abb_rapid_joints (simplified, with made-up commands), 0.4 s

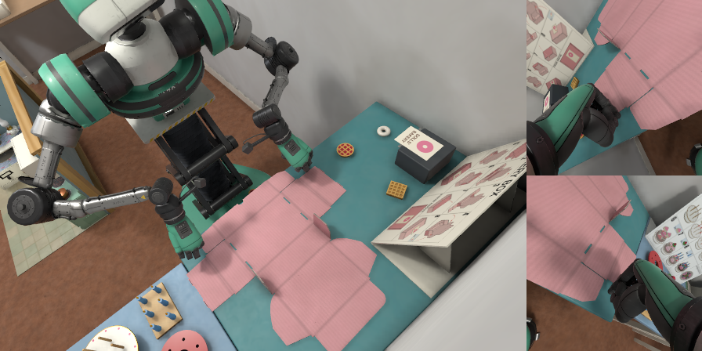R joints 44 58 -62 125 26 -84 60, 424 -206 772, -14 -19 -97, 99 -3 -14, 0, tips 21 44 81, 17 48 125, 6 43 74, -10 40 66, -22 39 60. L joints 19 41 -35 125 13 -92 43, 423 194 773, -14 19 -97, -99 -3 13, 0, tips 21 -44 80, 18 -48 125, 6 -44 74, -10 -40 66, -22 -38 59. Torso joints 224. Camera 921 -145 1633, -53 23 -82, 60 78 -17
T_ROB_R: MoveAbsJ [43.9,57.9,-62.1,125.2,26.1,-83.5,60.1], v10, fine, tool0;
T_ROB_R: g_MoveTo 0.0;
T_ROB_R: Set_thumb [20.6,44.0,80.5];
T_ROB_R: Set_index [17.2,47.8,124.5];
T_ROB_R: Set_middle [6.3,43.4,74.4];
T_ROB_R: Set_ring [-10.1,40.4,66.3];
T_ROB_R: Set_little [-22.3,39.0,59.6];
T_ROB_L: MoveAbsJ [19.2,41.2,-34.8,125.3,12.6,-91.5,42.5], v10, fine, tool0;
T_ROB_L: g_MoveTo 0.0;
T_ROB_L: Set_thumb [21.0,-44.4,80.4];
T_ROB_L: Set_index [17.5,-48.1,124.7];
T_ROB_L: Set_middle [6.3,-43.6,74.3];
T_ROB_L: Set_ring [-10.0,-40.1,66.4];
T_ROB_L: Set_little [-22.3,-38.3,59.5];
Set_torso [224.4];

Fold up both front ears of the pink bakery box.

T_ROB_R: MoveAbsJ [43.6,57.9,-62.2,125.0,25.9,-83.2,60.1], v10, fine, tool0;
T_ROB_R: Set_thumb [20.6,44.1,80.5];
T_ROB_R: Set_index [16.8,48.6,125.0];
T_ROB_R: Set_middle [6.2,43.1,75.1];
T_ROB_R: Set_ring [-10.1,40.6,66.3];
T_ROB_R: Set_little [-22.1,39.2,59.8];
T_ROB_L: MoveAbsJ [19.0,41.2,-35.0,125.2,12.3,-91.3,42.7], v10, fine, tool0;
T_ROB_L: Set_thumb [21.0,-43.7,80.5];
T_ROB_L: Set_index [17.5,-48.0,124.9];
T_ROB_L: Set_middle [6.3,-43.9,74.5];
T_ROB_L: Set_ring [-9.8,-40.0,66.8];
T_ROB_L: Set_little [-22.3,-38.3,59.4];
